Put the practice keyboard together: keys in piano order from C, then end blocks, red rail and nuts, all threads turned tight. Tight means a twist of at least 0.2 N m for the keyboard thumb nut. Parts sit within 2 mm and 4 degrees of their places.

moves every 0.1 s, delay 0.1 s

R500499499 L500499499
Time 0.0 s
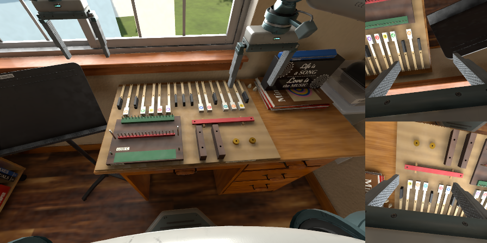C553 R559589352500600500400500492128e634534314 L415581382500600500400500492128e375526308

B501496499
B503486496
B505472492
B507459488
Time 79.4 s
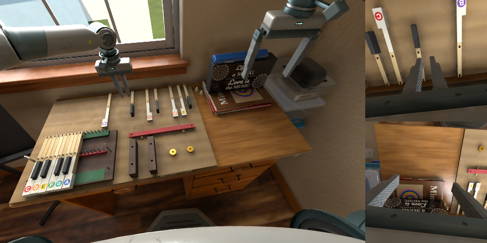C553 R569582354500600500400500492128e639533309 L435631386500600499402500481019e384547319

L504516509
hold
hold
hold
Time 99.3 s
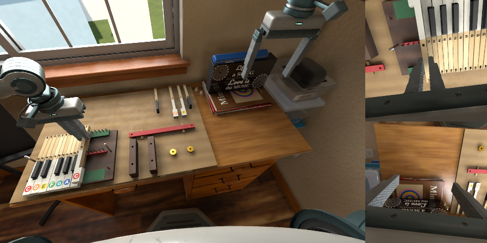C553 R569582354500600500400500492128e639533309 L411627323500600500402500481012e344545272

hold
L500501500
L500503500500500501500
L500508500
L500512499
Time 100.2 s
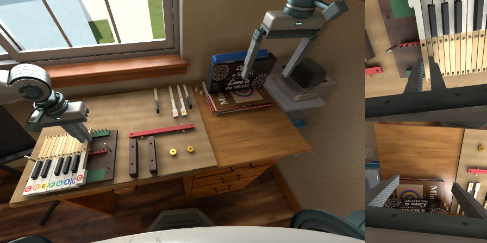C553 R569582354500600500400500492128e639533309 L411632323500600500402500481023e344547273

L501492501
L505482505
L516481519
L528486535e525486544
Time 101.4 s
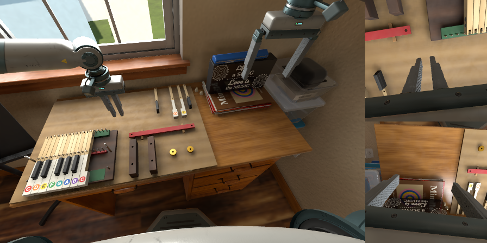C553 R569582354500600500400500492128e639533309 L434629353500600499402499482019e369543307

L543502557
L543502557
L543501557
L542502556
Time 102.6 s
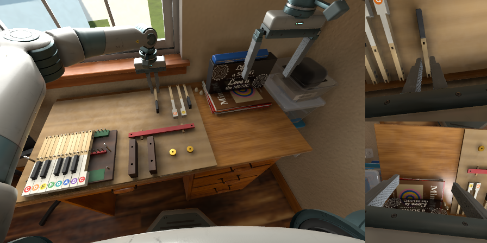C553 R569582354500600500400500492128e638533309 L467637397500600500402499482019e413553332

hold
L499505499500499499500
L499510499
L498515499
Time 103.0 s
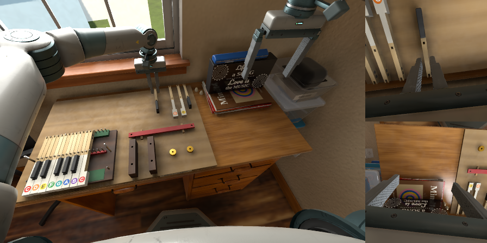C553 R569582354500600500400500492128e638533309 L467637397500600500402500482019e413553333

L499515498
L499511498
hold
hold
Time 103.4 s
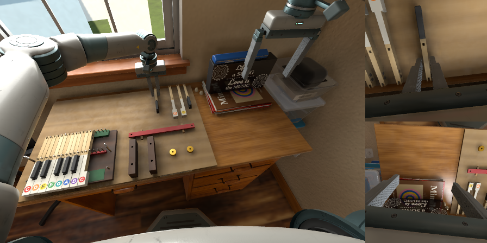C553 R569582354500600500400500492128e638533309 L467642397500600500402500481019e413556333

L499500499501500500489
hold
hold
L499499499500500500500
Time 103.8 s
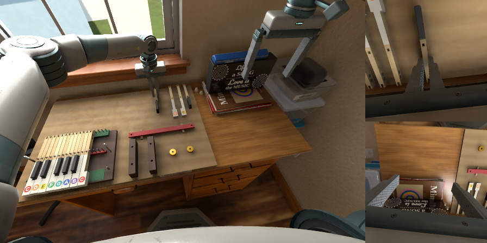C553 R569582354500600500400500492128e638533309 L467642397500600500402500481012e413556333

L499498499500500500497e505498502
L499489499500500500497
L499478498500500500504
L495462493
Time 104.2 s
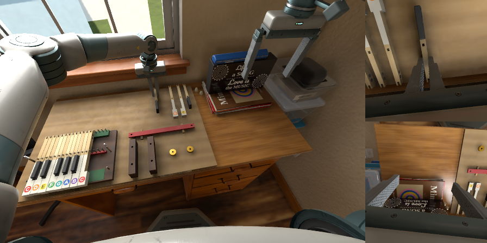C553 R569582354500600500400500492128e638533309 L467641397500600500402500481012e413555333

L489453484
L479455470
L470463458
L463473449
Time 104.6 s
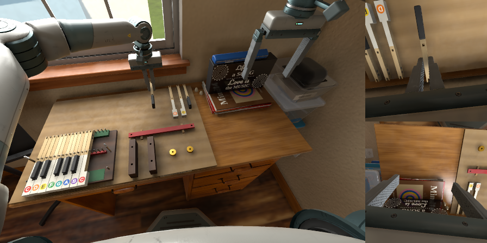C553 R569582354500600500400500492128e638533309 L463628392500600501402500481012e407547330

L460480444
L459486442e445485468
L459489441
L458494441
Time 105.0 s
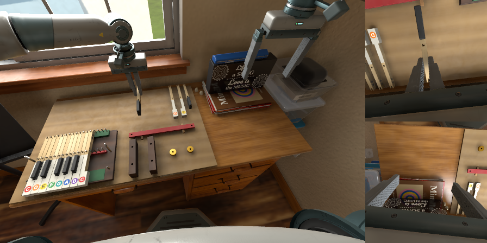C553 R569582354500600500400500492128e639533309 L451622375500600501402500481012e388540321

L458497440
L458499440
L458500440
L458500441
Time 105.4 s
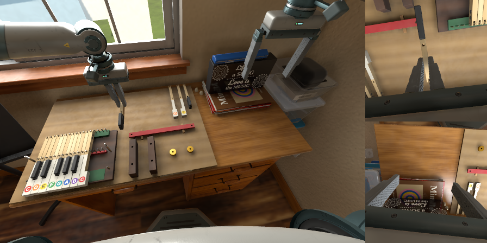C553 R569582354500600500400500492128e639533309 L437620356500600501402501481012e371538308

L458500441e457503451
L459500441e459503448
L460500442
L465504448
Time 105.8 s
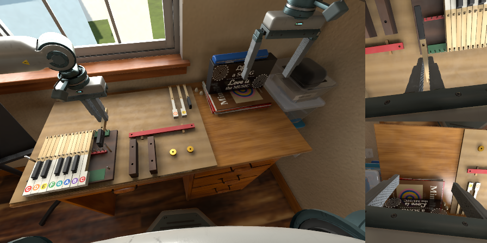C553 R569582354500600500400500492128e639533309 L424621338500600501402501481012e356539292

L471508457
L480514472
L489519484
L495515493
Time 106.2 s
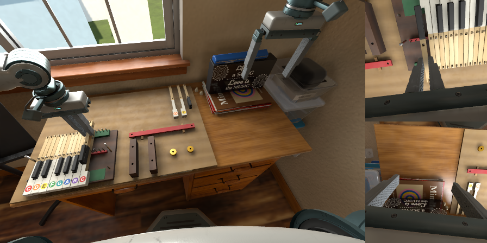C553 R569582354500600500400500492128e639533310 L415624325501600500402501481012e346543277

L499509497
hold
hold
hold
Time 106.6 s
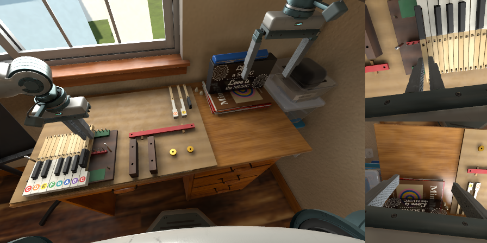C553 R569582354500600500400500492128e639533309 L414627324500600500402500481012e345545276

hold
L500501499
L500503499
L500507499
L500512499
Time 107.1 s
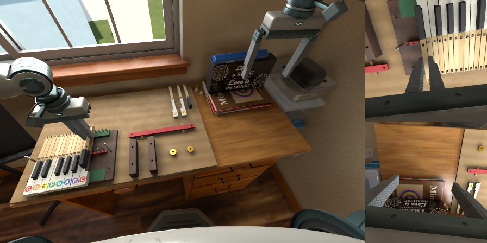C553 R569582354500600500400500492128e639533309 L414628324500600500402500481012e345545276

L500516499
L500519499500501500510
L500514499500501501507
hold
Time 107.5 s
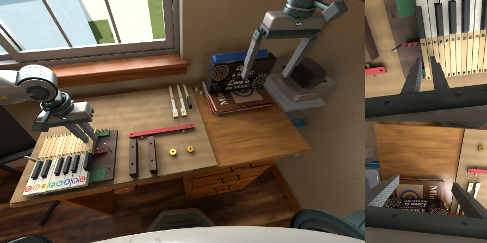C553 R569582354500600500400500492128e639533309 L414633324500600500402500482022e345547277

hold
L501498499e501496502
L502489501e501492502
L506481505e503490506
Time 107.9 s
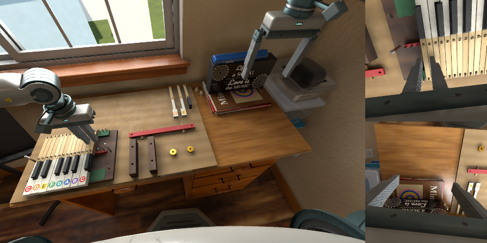C553 R569582354500600500400500492128e639533309 L414634324499600500402499482019e346548277

L518480518e514487524
L531486532e525489542
L543493545e537490557
L548498550e544494561
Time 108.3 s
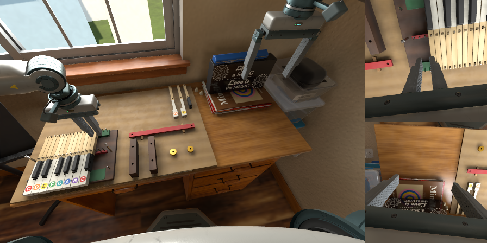C553 R569582354500600500400500492128e639533310 L420629331500600500402499482019e349544283

L550501552e547496559
L550501552501500499500e549500555
L551501552e550502551
L551501552e554503549
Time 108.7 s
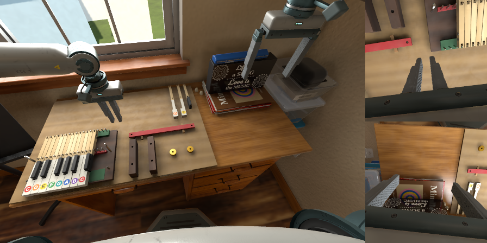C553 R569582354500600500400500492128e639533309 L436629347499600499402499482019e364542302

L550502552e555504545
L550501552e557506542
L550502552e559508539
L549501552e561508536
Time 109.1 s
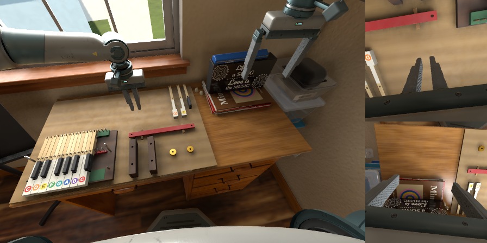C553 R569582354500600500400500492128e639533309 L450630362500600499402500482019e381543317

L549501552
L549501552
L549502553
L548502552
